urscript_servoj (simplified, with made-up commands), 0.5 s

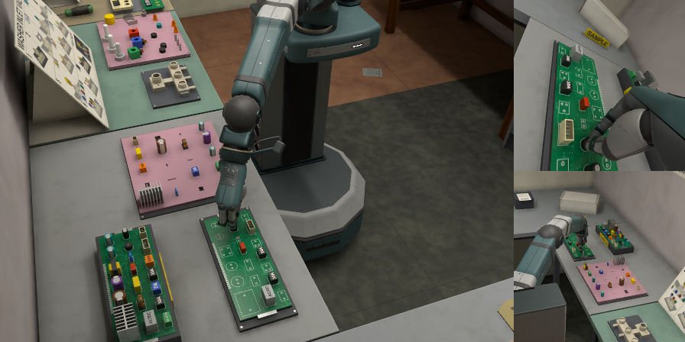R joints 37 64 48 31 0, 689 -458 39, 1 -1 -100, 80 -60 1, 0, tips 15 40 125, 16 53 125, 6 43 74. Torso joints 541. Base. Camera 1462 -667 909, -70 24 -67, 33 94 0
servoj([0.6482, 1.1147, 0.8368, 0.5356, -0.0075])
rq_move(255)
set_thumb([0.015, 0.040, 0.125])
set_index([0.016, 0.053, 0.125])
set_middle([0.006, 0.043, 0.074])
set_torso([0.541])
set_base([0.000, 0.000, 0.0000])

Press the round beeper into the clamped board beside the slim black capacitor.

servoj([0.6483, 1.1553, 0.8269, 0.5190, -0.0032])
set_thumb([0.017, 0.054, 0.120])
set_index([0.018, 0.043, 0.120])
set_middle([0.006, 0.043, 0.068])
set_torso([0.540])
set_base([0.000, 0.000, 0.0001])
